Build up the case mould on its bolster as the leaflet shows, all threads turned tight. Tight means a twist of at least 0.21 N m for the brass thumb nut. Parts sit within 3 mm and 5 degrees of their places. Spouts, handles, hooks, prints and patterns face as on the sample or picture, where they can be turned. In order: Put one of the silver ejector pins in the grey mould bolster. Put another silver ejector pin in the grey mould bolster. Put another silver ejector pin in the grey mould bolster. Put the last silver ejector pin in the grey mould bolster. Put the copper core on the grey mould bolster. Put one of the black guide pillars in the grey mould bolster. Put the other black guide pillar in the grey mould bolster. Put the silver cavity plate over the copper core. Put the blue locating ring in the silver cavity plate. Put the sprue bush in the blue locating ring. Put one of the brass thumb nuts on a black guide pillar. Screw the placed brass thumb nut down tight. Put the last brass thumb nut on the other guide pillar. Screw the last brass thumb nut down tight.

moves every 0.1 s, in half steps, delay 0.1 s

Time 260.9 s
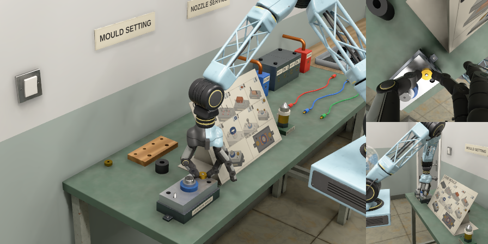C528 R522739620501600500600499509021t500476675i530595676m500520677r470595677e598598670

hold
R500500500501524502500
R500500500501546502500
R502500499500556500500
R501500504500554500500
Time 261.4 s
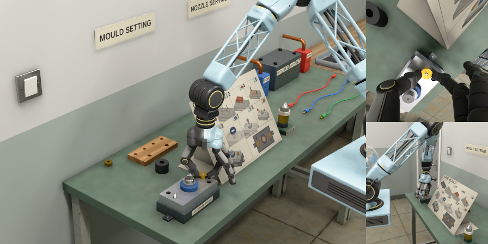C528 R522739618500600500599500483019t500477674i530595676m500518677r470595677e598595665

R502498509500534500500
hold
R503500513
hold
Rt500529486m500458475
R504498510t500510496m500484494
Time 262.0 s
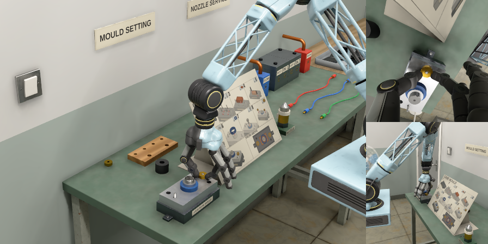C528 R522739618500600500595500470018t500477674i530595676m500518677r470595677e597594663

R505498509t500499500m500499500
R505500509501500502500m500499500
R504500507500494500500m500500499
R502500506500480500500t500501499m500500499
R501500504500466500500t500499499m500501499
R501500504500458500500t500498499m500502499
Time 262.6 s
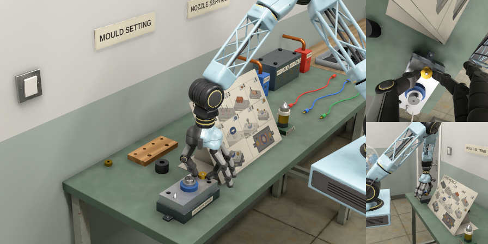C528 R522739619500600500598500479026t500473675i530595676m500522677r470595677e598595665

R500500503500458500500
R500498500500472500500t500498500
Rt500500501m500499500
R501500502t500501500
Rt500502500
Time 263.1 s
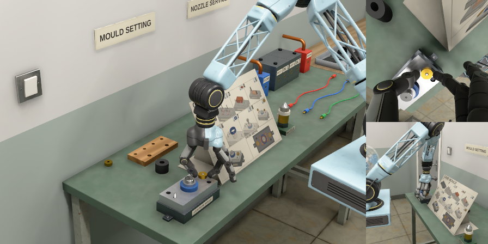C528 R522739619500600500600500504029t500471675i530595676m500524677r470595677e598597669

R500500500
hold
Rm500499500
R499500498
Rm500498500
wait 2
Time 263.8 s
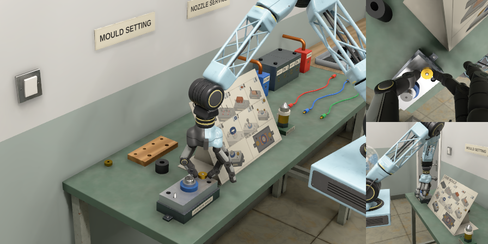C528 R522739619500600500600500504028t500473675i530595676m500524677r470595677e598597669

R501500502t500501501i500530481m500502501r500530480
R503500503t500502501
Rt500502501m500502501
Rt500499500m500500501
Rt500508497i500499500m500485495r500500501
Rt500522491i500495504m500464484r500495504
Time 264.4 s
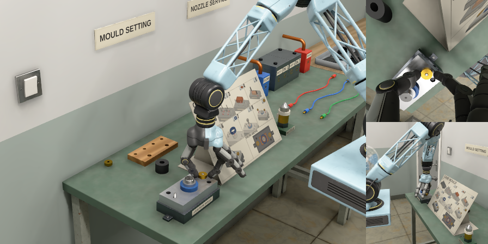C528 R523739619500600500600500504029t500473676i530624658m500525678r470624657e598597669

R501502502500494500500t500535482i500492506m500450468r500493506
R501500502500486500500t500538480i500492506m500448465r500492506
R501500502500472500500t500538480i500492506m500448465r500492506
R501498502500456500500i500492505r500492506
R501498502500448500500i500492505r500492505
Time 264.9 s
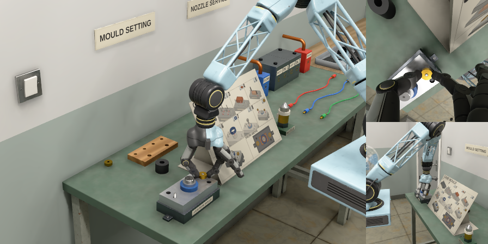C528 R523739620500600500598500519020t500476674i530613666m500520676r470614665e599599672

R502500499500448500500i500492505r500492505
R502500499500456500500i500492505r500492505
R502500499500468500500i500492504m500448466r500492505
R502500499500482500500i500492504r500492504e501510513
Ri500493504r500494503
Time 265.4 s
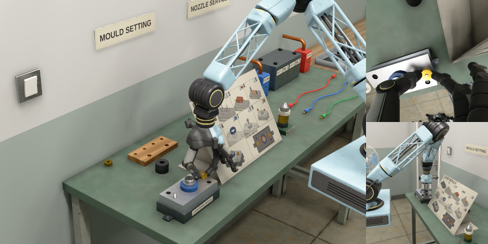C528 R522739620500600500584500554020t500476674i530601673m500520676r470602673e599603677

Rr500495502
hold
hold
R502500499500508500500
R502500499501522502500
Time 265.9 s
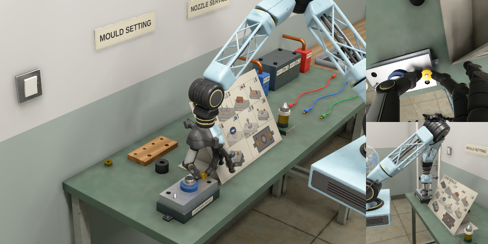C528 R522739620500600500585499553020t500476674i530595676m500520676r470596676e598603676

R503500497501544502500
R503500497500562500500
R503500497498572501500
R502500499498570501500
R501500504500550500500
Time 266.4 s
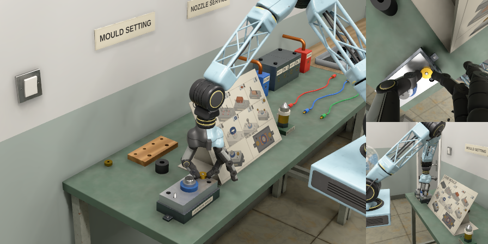C528 R523739618500600500600500503018t500477674i530595676m500517676r470596676e598597668

R499500508500528500500
R501498510500518500500
R502500511502514499500
R503500513502514499500
R503500513501516502500
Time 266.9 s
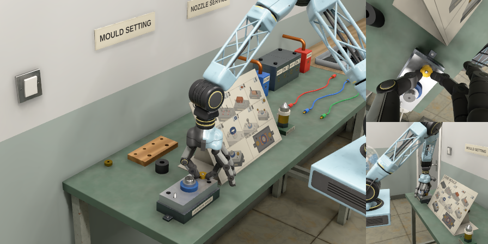C528 R522739617501600500599499486017t500477674i530595676m500517676r470596676e597595665

R503500513501516502500
R503500513502516499500
R503500513502516499500
R505500512500516500500
R505500512500516500500
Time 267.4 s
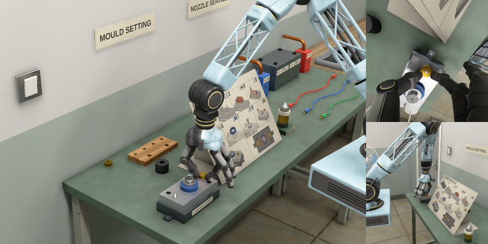C528 R522739617500600500597500475017t500477674i530595676m500517676r470596676e597594664

R501500502500500500500
hold
R505500514t500534482m500456468r500499501
Rt500527486m500461472
hold
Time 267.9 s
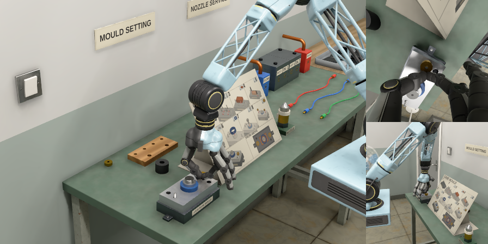C528 R522739615500600499597500475000t500489670i530595676m500505672r470595676e597594663

R501500502500500500500t500527485m500460471r500499500
Rt500528485m500459470
Rt500528484
hold
R501502504t500528484m500458469
